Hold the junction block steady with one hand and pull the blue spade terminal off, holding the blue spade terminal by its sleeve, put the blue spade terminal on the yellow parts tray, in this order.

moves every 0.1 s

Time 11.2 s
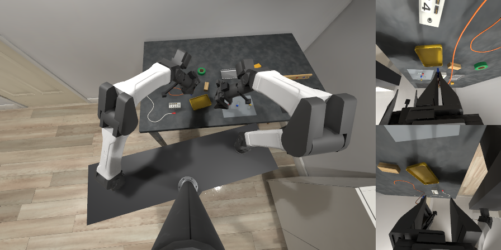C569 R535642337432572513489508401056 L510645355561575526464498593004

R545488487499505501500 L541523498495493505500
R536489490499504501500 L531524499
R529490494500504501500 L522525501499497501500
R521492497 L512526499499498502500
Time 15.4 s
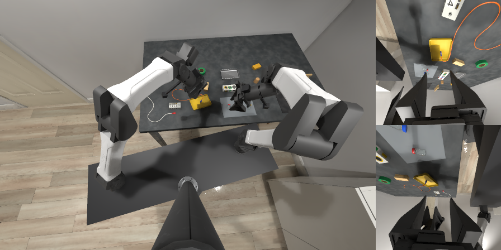C569 R555638331433573516481505402056 L511634347555579526457500590054

done
